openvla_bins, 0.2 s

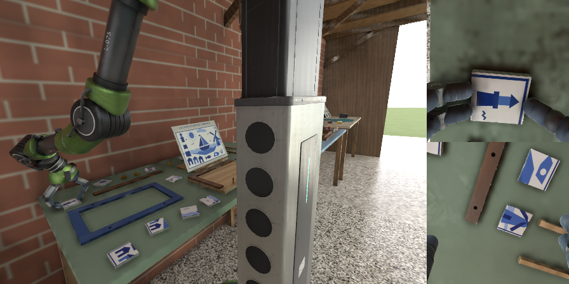R 260 -23 1212, 4 98 21, -97 -2 26, 126, tips 0 -75 146, 12 74 147, -12 74 147. L -535 230 714, 3 98 20, 58 -19 79, 47, tips 0 33 129, 12 -31 130, -12 -31 130. Base. Camera 358, -3 -98 -21

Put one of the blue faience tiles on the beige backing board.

128 128 128 128 128 128 255 128 128 128 128 128 128 128 128 128 128 128 128 128 128 128 79 128 129 128 128 129 128 128 129 128 128 128 128
